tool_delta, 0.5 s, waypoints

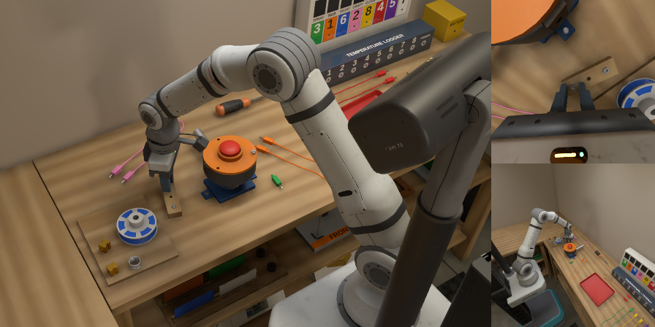R -158 1037 965, 0 100 0, -13 0 -99, 20. Base. Camera 1920, 2 71 71, 100 -2 0

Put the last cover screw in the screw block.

R529493433500500555500 B500500500
